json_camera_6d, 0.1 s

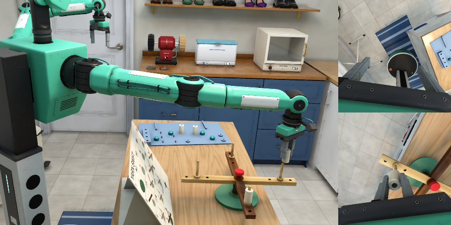R 436 155 1319, -3 93 36, -80 19 -57, 25. L -392 -397 2012, -4 93 37, 80 25 -55, 110. Base. Camera 818, 4 -93 -37
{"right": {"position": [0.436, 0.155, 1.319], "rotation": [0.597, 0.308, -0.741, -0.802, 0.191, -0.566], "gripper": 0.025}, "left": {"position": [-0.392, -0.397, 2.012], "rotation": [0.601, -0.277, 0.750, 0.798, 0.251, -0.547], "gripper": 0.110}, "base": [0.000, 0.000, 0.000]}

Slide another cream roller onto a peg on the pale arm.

{"right": {"position": [0.431, 0.159, 1.323], "rotation": [0.596, 0.315, -0.739, -0.802, 0.195, -0.564], "gripper": 0.000}, "left": {"position": [-0.392, -0.397, 2.011], "rotation": [0.601, -0.277, 0.750, 0.798, 0.251, -0.547], "gripper": 0.110}, "base": [0.000, 0.000, 0.000]}
